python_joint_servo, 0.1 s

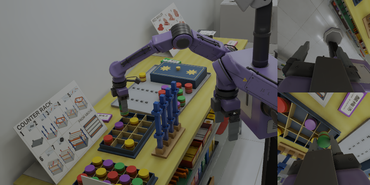R joints 131 -8 -22 78 44 -69 -11, 589 -321 117, 0 -1 -100, 14 -99 1, 42. L joints 169 71 52 120 6 -145 105, 333 302 347, 0 0 -100, -1 -100 0, 94. Torso joints 740. Base. Camera 739 1169 1035, -14 -86 -49, -97 21 -11
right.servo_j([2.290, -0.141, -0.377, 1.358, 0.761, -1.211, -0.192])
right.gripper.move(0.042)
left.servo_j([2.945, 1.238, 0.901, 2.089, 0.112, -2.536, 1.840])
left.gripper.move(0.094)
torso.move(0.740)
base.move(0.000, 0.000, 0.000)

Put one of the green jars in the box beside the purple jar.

right.servo_j([2.279, -0.145, -0.369, 1.339, 0.767, -1.214, -0.171])
right.gripper.move(0.032)
left.servo_j([2.947, 1.239, 0.900, 2.090, 0.114, -2.536, 1.842])
